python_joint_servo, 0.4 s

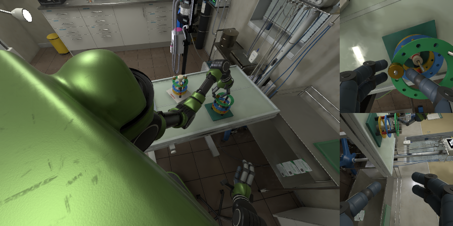R joints -25 -35 144 0 -68 1, 408 -72 197, 90 40 -17, 16 7 99, 49, tips 0 -34 145, 12 33 146, -12 33 146. L joints 12 37 79 32 -93 131, 688 294 169, -4 1 -100, 70 -71 -3, 28, tips 0 23 145, 12 -22 146, -12 -21 147. Torso joints 655. Base. Head 52 57. Camera 77 56 812, 34 43 -84, 79 -62 0
right.servo_j([-0.432, -0.619, 2.509, -0.003, -1.186, 0.011])
right.gripper.move(0.049)
right.move_thumb(0.000, -0.034, 0.145)
right.move_index(0.012, 0.033, 0.146)
right.move_middle(-0.012, 0.033, 0.146)
left.servo_j([0.212, 0.637, 1.380, 0.560, -1.625, 2.292])
left.gripper.move(0.028)
left.move_thumb(0.000, 0.023, 0.145)
left.move_index(0.012, -0.022, 0.146)
left.move_middle(-0.012, -0.021, 0.147)
torso.move(0.655)
base.move(0.000, 0.000, 0.000)
head.move(0.907, 0.987)

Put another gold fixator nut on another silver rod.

left.servo_j([0.211, 0.654, 1.397, 0.561, -1.653, 2.311])
left.gripper.move(0.030)
left.move_thumb(0.000, 0.024, 0.145)
left.move_middle(-0.012, -0.023, 0.147)
